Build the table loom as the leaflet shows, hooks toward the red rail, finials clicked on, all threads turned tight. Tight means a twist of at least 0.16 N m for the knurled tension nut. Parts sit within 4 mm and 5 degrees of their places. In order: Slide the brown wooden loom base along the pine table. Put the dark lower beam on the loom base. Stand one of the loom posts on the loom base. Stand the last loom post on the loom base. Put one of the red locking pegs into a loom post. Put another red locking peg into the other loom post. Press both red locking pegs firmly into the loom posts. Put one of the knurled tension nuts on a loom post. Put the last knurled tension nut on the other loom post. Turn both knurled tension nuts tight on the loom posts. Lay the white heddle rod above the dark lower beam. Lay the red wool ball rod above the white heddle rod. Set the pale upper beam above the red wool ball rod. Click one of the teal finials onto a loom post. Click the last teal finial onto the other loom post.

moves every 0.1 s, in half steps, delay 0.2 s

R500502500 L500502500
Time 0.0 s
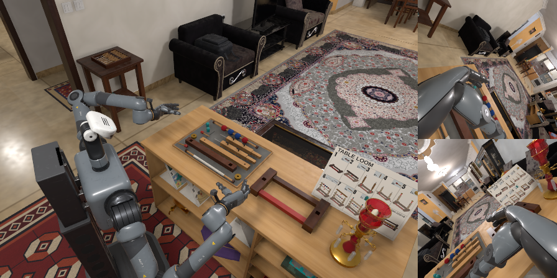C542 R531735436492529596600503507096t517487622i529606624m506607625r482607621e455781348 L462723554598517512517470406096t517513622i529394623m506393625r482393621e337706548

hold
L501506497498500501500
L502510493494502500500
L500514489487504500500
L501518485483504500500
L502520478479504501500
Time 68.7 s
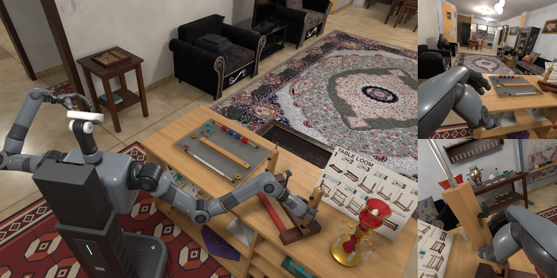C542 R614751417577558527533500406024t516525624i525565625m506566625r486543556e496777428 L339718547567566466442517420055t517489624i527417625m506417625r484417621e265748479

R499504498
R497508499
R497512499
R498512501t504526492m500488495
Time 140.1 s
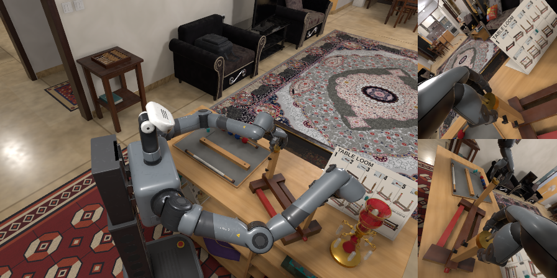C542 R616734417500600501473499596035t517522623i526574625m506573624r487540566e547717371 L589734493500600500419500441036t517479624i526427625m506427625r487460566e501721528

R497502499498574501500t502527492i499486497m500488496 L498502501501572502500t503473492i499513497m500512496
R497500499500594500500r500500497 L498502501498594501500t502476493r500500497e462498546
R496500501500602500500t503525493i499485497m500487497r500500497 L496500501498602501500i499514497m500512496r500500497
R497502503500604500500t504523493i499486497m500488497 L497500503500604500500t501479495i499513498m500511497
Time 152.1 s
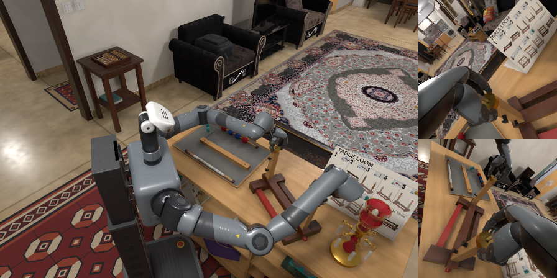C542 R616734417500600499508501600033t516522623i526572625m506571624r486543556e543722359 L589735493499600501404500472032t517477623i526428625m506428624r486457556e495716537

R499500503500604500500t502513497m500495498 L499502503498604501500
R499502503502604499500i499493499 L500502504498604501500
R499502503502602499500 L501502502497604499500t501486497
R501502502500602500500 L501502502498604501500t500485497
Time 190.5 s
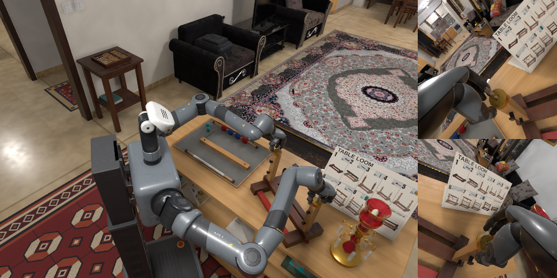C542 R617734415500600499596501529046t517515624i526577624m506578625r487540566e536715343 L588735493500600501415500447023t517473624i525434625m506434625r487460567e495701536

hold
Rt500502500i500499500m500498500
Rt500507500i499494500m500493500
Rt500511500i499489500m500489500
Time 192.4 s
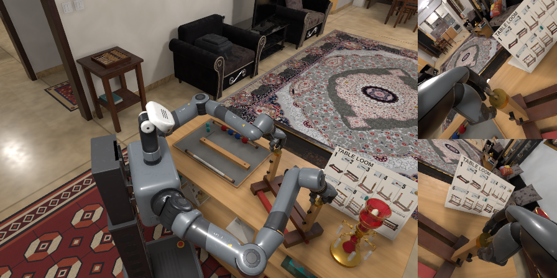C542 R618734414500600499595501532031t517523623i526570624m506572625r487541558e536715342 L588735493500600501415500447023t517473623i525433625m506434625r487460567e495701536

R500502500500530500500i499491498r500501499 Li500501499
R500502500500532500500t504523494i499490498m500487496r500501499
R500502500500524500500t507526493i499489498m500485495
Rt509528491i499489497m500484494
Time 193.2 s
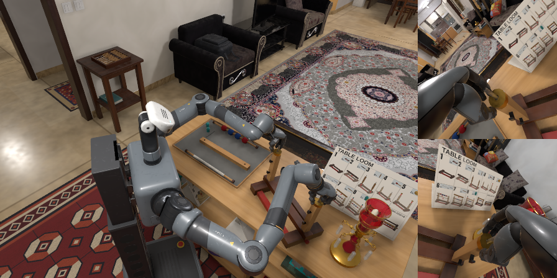C542 R618734415500600499599500510031t513523623i526569624m506572625r486543556e538715345 L588735493500600501415500447023t516473624i525433625m506434625r487460567e495701536

hold
R499504498
Rt511528491 Li500502500
hold
Lt501499499
Rt512528491
Lt501502499i500498499m500497500
Lt501509500i501492499m500491500
Rt504526492 Lt502516500i501485499m500487500
Lt501515500i501487500
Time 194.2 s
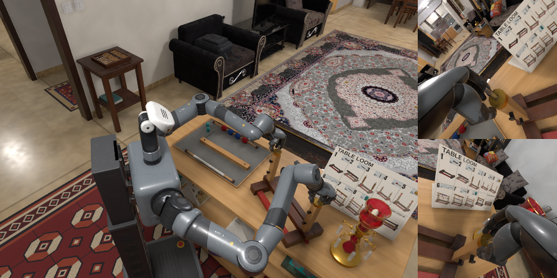C542 R617734415500600499600500510029t521524623i525568624m506571624r486543556e537715345 L588735493500600501415500447025t517474623i525432624m506432625r487460567e495701536

Lt500507500i501494500
Lt499501500i500499501
Rt502526492
Lt499498500
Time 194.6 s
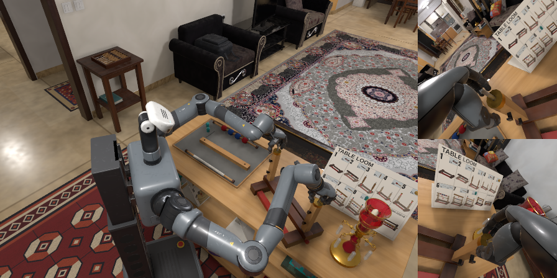C542 R617734415500600499600500510029t521524623i525568624m506571624r486543556e537715345 L588735493500600501415500447052t517488623i527419625m506420625r487460567e495701536

hold
L502502495
L503502490
L505504485
Rt501526492i499491498 L508504482
L509504479
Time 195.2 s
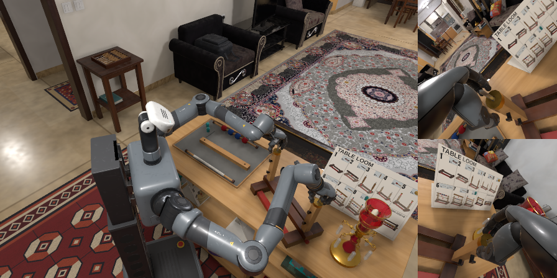C542 R617734415500600499600500509029t520524623i525568624m506572624r486543556e538715345 L588735492500600501415500447050t517486623i527420625m506420625r487460567e496701535

L508502482
L504502488
L502502495
hold
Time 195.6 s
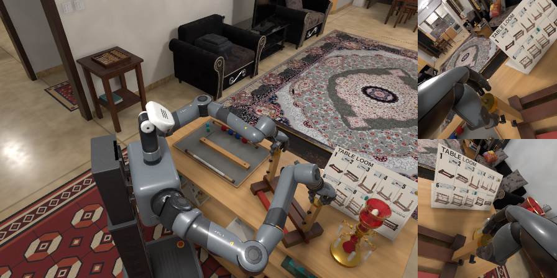C542 R617734415500600499600500509029t519524623i525567624m506572624r486543556e538715345 L590736488500600501415500447050t517486623i527420625m506420625r487460567e499702532

Rt501525492m500485495
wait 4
L501504497
L501506497
Rt500525493i500492498
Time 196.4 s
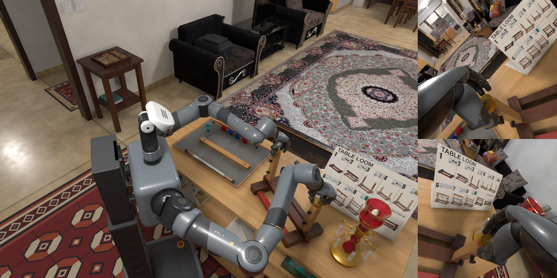C542 R617734415500600499600500509029t519524623i525567624m506572624r486543556e538715345 L590736487500600501415500447050t517486623i527420625m506420625r487460567e499702532

hold
hold
Lt500496501i500504500m500504500
Lt500490501i499510500m500510500
Lt500488500i499512500m500512500
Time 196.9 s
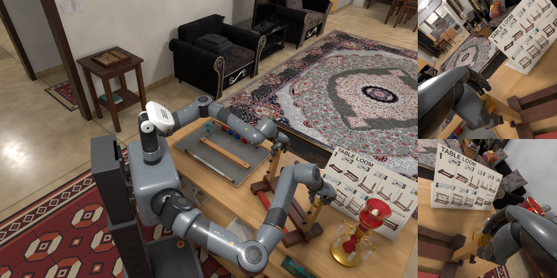C542 R617734415500600499600500509029t518524624i525567624m506572624r486543556e538715345 L590736487500600501415500447049t517486623i527420625m506421625r487460567e499702532

Rt500524493i500493499m500486495 Lt500499500i500501500m500501500
Lt501492498i500503499m500504498r500500499
Lt502481495i499507498m500509497r500500497
Lt502472491i499514496m500514495
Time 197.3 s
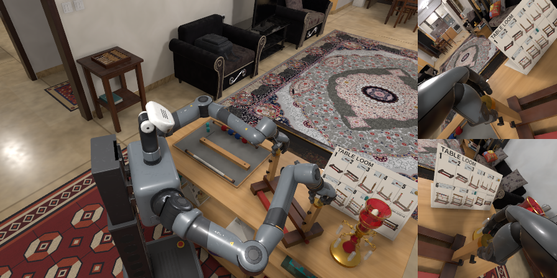C542 R617734415500600499600500509029t517524623i525567624m506572625r486543556e538715345 L590736487500600501415500447035t517479624i526428625m506427625r487460567e499702532

Rt501523493i500493498 Lt502476492m500514495r500500497
Lt501476493i499509498m500518495r500500497
Lt500484496i500504499m500514496r500500497
Lr500500497
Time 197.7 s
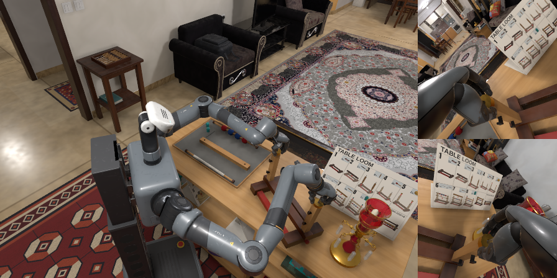C542 R617734414500600499600500509029t517524623i525567624m506572625r486543556e538715345 L590736487500600501415500447026t518474623i525435623m506427624r487460563e499702532

Lt501484496r500500497
Lt501484496i500503500
Lr500499498
hold
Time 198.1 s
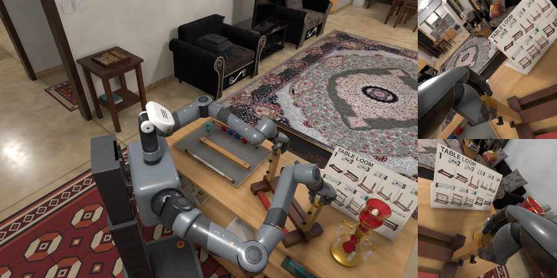C542 R617734414500600499600500509029t517524623i525567624m506572625r486543556e538715345 L590736487500600501415500447027t517475623i525435624m506427625r487460559e499702532

hold
L498502501500514500500t501485496m500513496r500499499
L498502501500528500500i500502499
L497502503500532500500t500486496m500512496r500499499
L496502501500530500500t498483496i500504499m500513496r500499499
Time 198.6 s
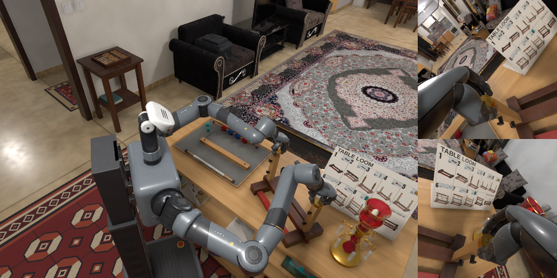C542 R617734414500600499600500509029t517524623i525567624m506572625r486543556e538715345 L590736487500600501410500456027t519475623i525435624m506428625r487458557e497702534

L498500501500518500500t497479494i500507498m500515495
Lt496476492i499509497m500517494
hold
Lt495477492
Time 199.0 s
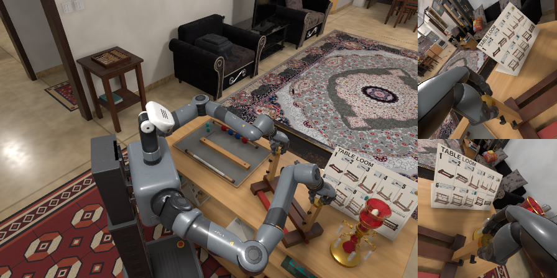C542 R617734415500600499600500509029t517524623i525567624m506572624r486543556e538715345 L590736487500600501405500468025t521473623i525435623m506428625r486457557e495703536

Rt501518495i500495498m500488496 Lt497483495i500506499m500513496
Rt500506499i500498500m500496499 L498502501t498494499i500502500m500505499
R501506497t500499500i500501500m500501500 Lt500501500i500499500m500499500
Rt500499500i500501500m500501500 L498504501t500501500i500499500m500499500
Rt500499500i500502500m500502500 Lt499502500i500498500m500498500
Rt500498500i500502500m500502500 Lt499502500i500498500m500498500
Rt500494500i501506500m500506500r500499502 Lt498507500i501493500m500495499r500501502
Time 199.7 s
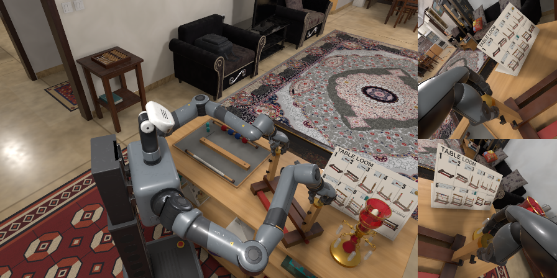C542 R618734414500600499600500509033t518522624i526569624m506574625r486543556e538715345 L590736487500600501405501469030t522475623i525433624m506425625r486457557e495703536

Rt499493500i501509501m500505500r500499505 Lt497509500i501491500m500494499r500501505
Ri501507501m500502500r500497506 L500502500t497507500m500497499r500501505
Rt500498500i500503500r500498506 Lt497504500m500501500r500501505
Rr500499505 Lt498501500r500501505
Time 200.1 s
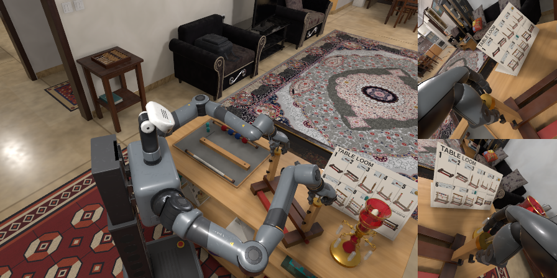C542 R618734414499600499600501509046t517515624i526578625m506579625r487541561e537715345 L590736487500600501405500469045t519483623i526424624m506420624r487458561e495703536

R499500503t500501500r500500504 Lr500501504
Li500499501r500501503
R499500503
Lr500500501
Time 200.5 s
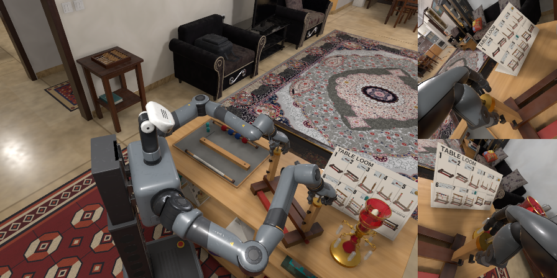C542 R618734415500600499600500509046t517515624i526578624m506578625r487540566e538715345 L590736487500600501405500469045t517484623i526423624m506422624r487460566e495703536

hold
hold
R500476500500490500500t500496500i500504500m500504500 L500476500500510500500t500504500i500496500m500496500
R500450500500478500500 L500452500500522500500e492470503
R498438501500474500500m500503500e503468501 L498442501500526500500
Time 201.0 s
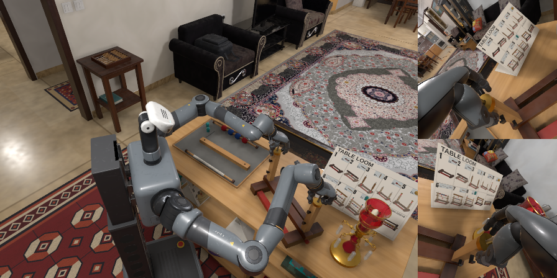C542 R617734415499600499599501510046t517516624i526578624m506578625r487540566e538715345 L590736487500600501405500470046t517485623i526422625m506422624r487460567e495703536

R495444504500474500500t500504500i500497500m500496500 L494442500498524501500m500498500
R479466523501476502500t500510500i499490500m500490500 L486438507494522500500t500501500i500499500
R457494546501480502500t500513500i499488500m500488500 L472436517489522500500
R441518560502486499500t500504500i500495500m500495500 L449436529482516498500
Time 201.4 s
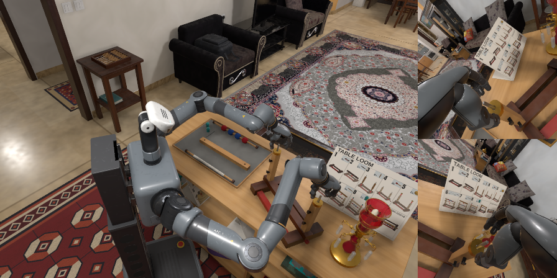C542 R617721416500600499596501529049t517514624i527579624m506579625r487540566e538710346 L589723487500600500401500488053t517488623i527418625m506418624r487460567e492697538

R433538567502492499500t500507499i500498500m500497499r500500499 L431440538477510496500
R431548568503494501500t500501500i500499500m500498500r500500501 L423442541475510494500
R434550569501494502500t500503500i500496500m500496500 L423444541473508497500
R436550568501494502500t500505499m500497499r500501500e508516516 L425444540471508498500
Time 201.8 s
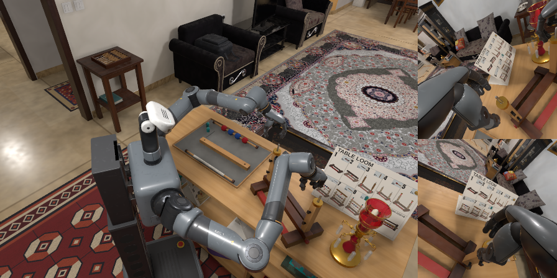C542 R604726429499600500592501538030t517524623i526571624m506571624r487540566e539714347 L577708494502599486400502499054t517489623i527418625m506418624r487460567e478696548

R435550567503494501500t501517495i499492498m500492497r500500497e509514518 L425444540471508498500
R433548567503494501500t500501500i500499500m500499500r500500499 L423444539474508499500e417484522
R432548570503494501500t501506499i500497500m500497500r500500499 L423444539474510499500
R433546567503494501500t499492503i500503501m500503502r500500502 L425444540471510498500
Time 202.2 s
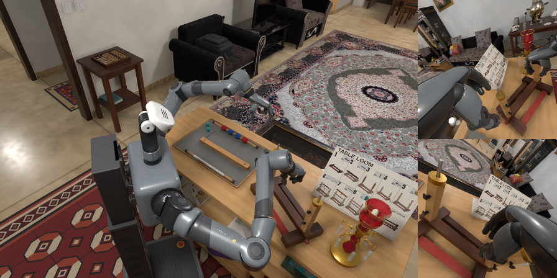C542 R590736444499600501591501542014t517534621i525565623m506565623r487540565e541719351 L561695502504594466400506505054t517489623i527418625m506418624r487460567e459694556

R433550567501494502500 L426444542471508498500
R434550569501494502500 L426444542473508497500
R434548569503494501500t500497500 L423444541473508497500
R435546567503494501500 L423446539472510500500
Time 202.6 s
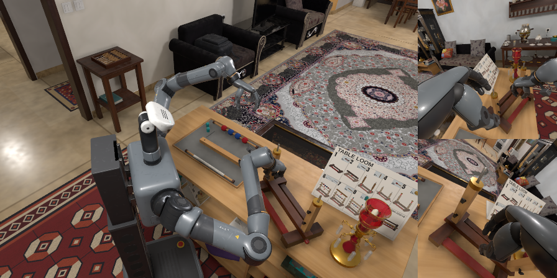C542 R575747460498600502589501546022t517528624i525567624m506566625r487540567e544725361 L544682510504585448401510510054t517489623i527418625m506418624r487460567e442692557

R435548567503494501500 L423446539472510500500
R436548568503494501500e506518562 L425446540473508497500
R438546563502494499500e504514556 L431448538476508498500
R461528538 L456468525483506500500
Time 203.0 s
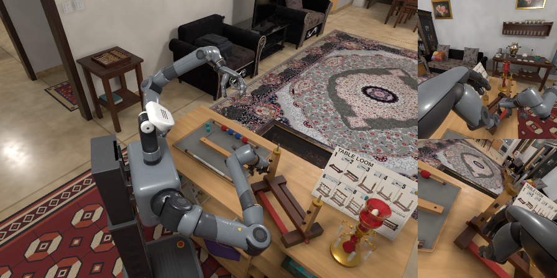C542 R560757475497600503586501550024t517526623i525567624m506567625r487540567e545731373 L528669518502573432402515514054t517489623i527418625m506418624r487460567e425686553

R488512513 L484492508
R502504499501500502500
hold
hold
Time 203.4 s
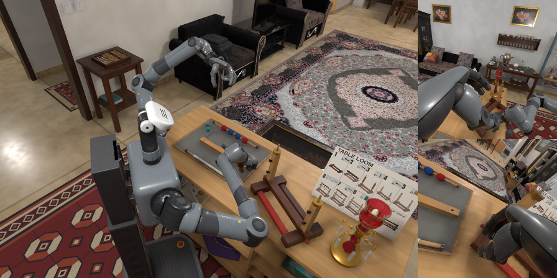C542 R553762483498600503585500552024t517526623i525567624m506567625r487540567e545733378 L520662522501566425403518515054t517489623i527418625m506418624r487460567e422684551

hold
hold
L498506501
L498506501
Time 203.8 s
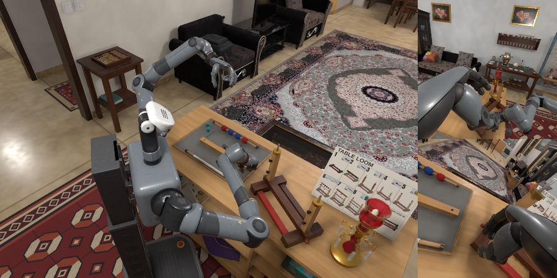C542 R553762482497600504585501552024t517526623i525567624m506567625r487540567e545733378 L520662522500566425403517515054t517489623i527418625m506418624r487460567e422684551

hold
hold
L498504501 B500500505
B500500519
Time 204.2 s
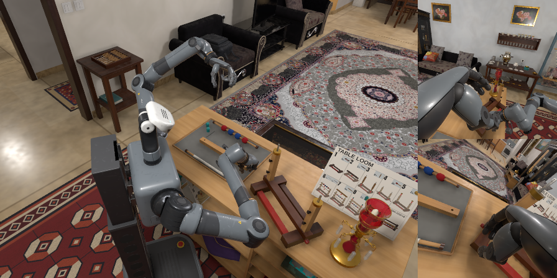C542 R554762482497600504585501552024t517526623i525567624m506567625r487540567e545733378 L520663522500566425403517515054t517489623i527418625m506418624r487460567e421683551

B500500538
R497502503500498500500 L494502502 B500500553
R496502506 L491502505 B500500557
B500500550
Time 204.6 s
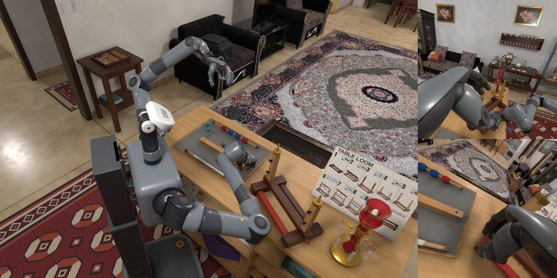C542 R550762490497600504581501559024t517526623i525567624m506567625r487540567e549733388 L513663528505566425402517508054t517489623i527418625m506418624r487460567e409683549

B500500535
L504504494 B500500515
R504502494 L506504493
hold
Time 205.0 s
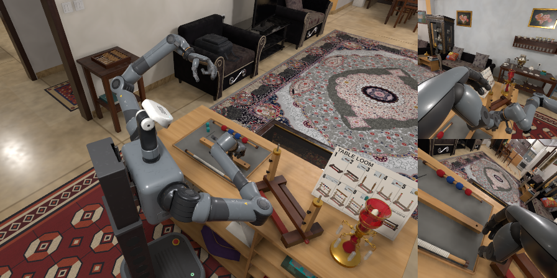C542 R539762506496600503572501569024t517526623i525567624m506567625r487540567e553733402 L498663538516566426402517494054t517489623i527418625m506418624r487460567e395683545

hold
hold
hold
hold
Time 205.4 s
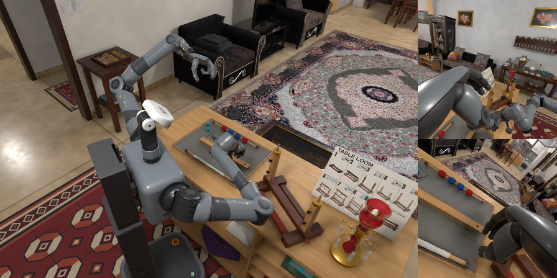C542 R540762505496600503572501569024t517526623i525567624m506567625r487540567e553733400 L499663537515566426402517495054t517489623i527418625m506418624r487460567e396683545

hold
R468522523500498500500
R436540545501496502500
R425546555503494501500
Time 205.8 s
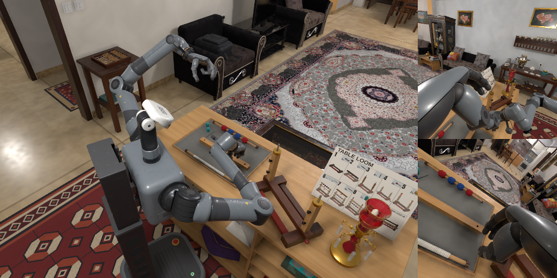C542 R540762505496600503572501569024t517526623i525567624m506567625r487540567e553734403 L499663537515566426402517495054t517489623i527418625m506418624r487460567e396683545

R425546555502494499500
R425548551502494499500e473512565
R427548550503496501500
R432550546503496501500
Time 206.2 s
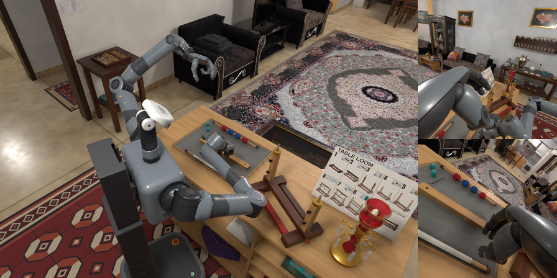C542 R523772517496600503569501572024t517526623i525567624m506567625r487540567e547738417 L499663537515566426402517495054t517489623i527418625m506418624r487460567e396684545

R439554542503494501500
R459562528
R480562514
R493542505
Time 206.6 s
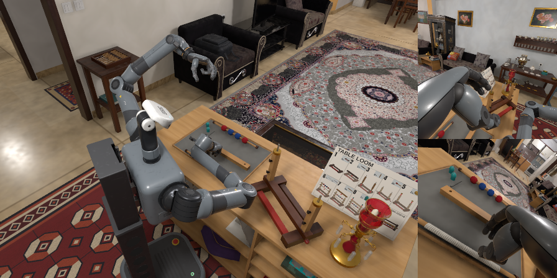C542 R509783527495600504566500575024t517526623i525567624m506567625r487540567e539743427 L499663537515566426402517495054t517489623i527418625m506418624r487460567e396684545

Re502496499
hold
hold
R500522500
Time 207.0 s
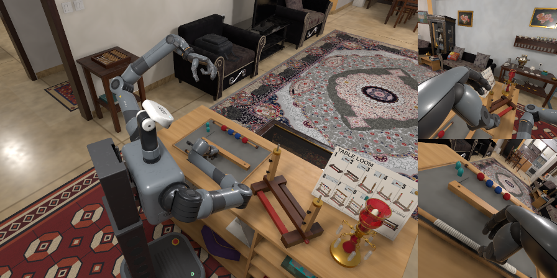C542 R507790529495600505566500575024t517526623i525567624m506567625r487540567e538745427 L499663537516566426402517495054t517489623i527418625m506418624r487460567e396683545

R503542501501500497500
R503546501
R503538501
R507524506
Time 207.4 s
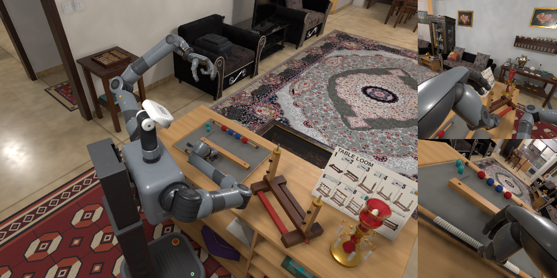C542 R508796529496600505566499575024t517526623i525567624m506567625r487540567e537747427 L499663537516566426402517495054t517489623i527418625m506418624r487460567e396683545

R511508513500502500500
R512502515
R511504513
R508512510
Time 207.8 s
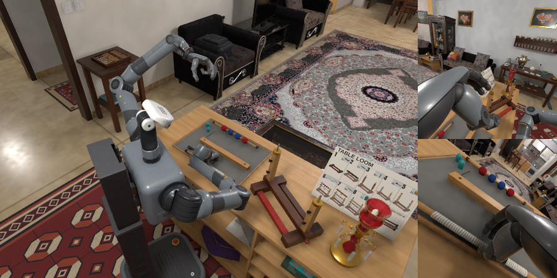C542 R509800531496600505567499574024t517526623i525567624m506567625r487540567e536748428 L499663537515566426402517495054t517489623i527418625m506418624r487460567e396683545

R506520504t500503500i500498500m500497500
R500516500t500505500i499493500m500495500
R499506496i500496500m500495500e504492500
Rt500504500i500495500m500495500
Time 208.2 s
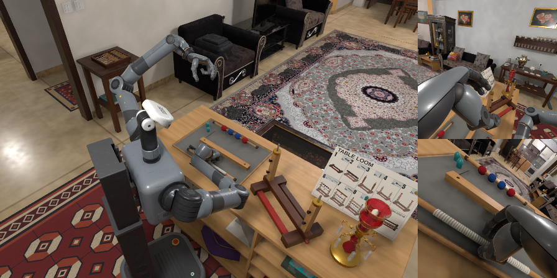C542 R511802532496600505567499574022t517528623i525566624m506566624r487540567e535749429 L499663537516566426402517495054t517489623i527418625m506418624r487460567e396683545

R499506496t500504500i500496500m500495500
Rt500504500
Rt501504498i500498499m500499499
Rt502515495i500494497m500494497r500500497
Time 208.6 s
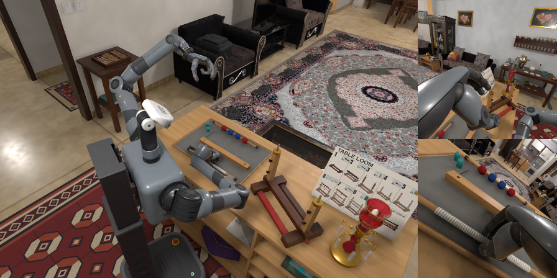C542 R511802532496600505567498574012t517531624i525561625m506560624r487540567e535748428 L499663537516566426402517495054t517489623i527418625m506418624r487460567e396683545

Rt503524491i499490496m500490495
R500502500t503526490i499488496m500488495r500500497
R500484500r500500497
R500462500i499486495m500488495r500500497
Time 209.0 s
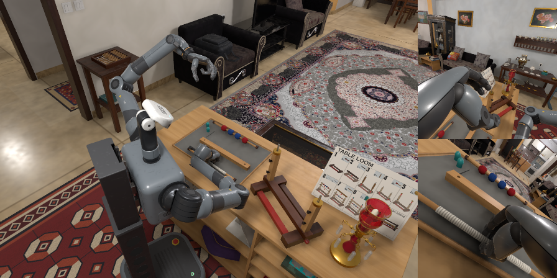C542 R510802532496600505567499574009t517534623i525560624m506560624r487540564e535748428 L499663537516566426402517495054t517489623i527418625m506418624r487460567e396683545

R500450500r500500497
R500452500i499487495r500500497
R500472500
R500492500t503522491i499488496m500489495r500501497
